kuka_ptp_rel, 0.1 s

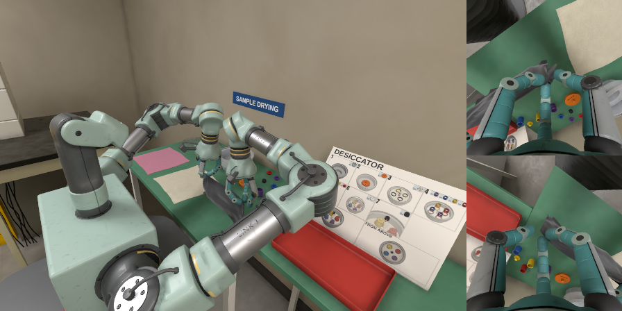R joints 115 18 -85 102 -114 133 128, 411 -65 170, 0 -15 -99, 0 99 -15, 13, tips 0 -27 147, 11 4 143, -4 -1 142. L joints 115 29 -85 109 -117 137 120, 410 140 170, 0 16 -99, 0 99 16, 14, tips 0 26 147, 9 -3 142, -8 -2 142. Torso joints 246. Base. Camera -9 -484 616, 60 67 -44, 76 -65 3

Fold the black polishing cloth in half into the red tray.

R: PTP_REL {A1 0.47, A2 -0.25, A3 -0.14, A4 0.16, A5 0.17, A6 0.43, A7 0.03}
R: GRIP(0.0)
L: PTP_REL {A1 0.26, A2 -0.05, A3 0.10, A4 0.39, A5 0.07, A6 0.22, A7 0.32}
L: GRIP(0.0)
